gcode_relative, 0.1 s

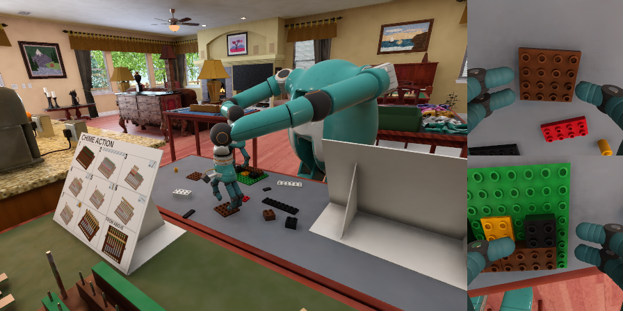R 415 -127 39, 0 -1 -100, 22 -97 1, 54, tips 0 -36 134, 12 35 135, -12 35 135. L 617 122 30, -1 -1 -100, 12 -99 1, 54, tips 0 36 134, 12 -35 135, -12 -35 136. Base. Camera 938 722 436, -48 -81 -33, -85 52 -4

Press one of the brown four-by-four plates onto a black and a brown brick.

T1 G91 G1 X0.0 Y0.0 Z0.0 A0.0 B0.0 C0.0 S54.8
T2 G91 G1 X0.0 Y0.0 Z0.0 A0.0 B0.0 C0.0 S54.7
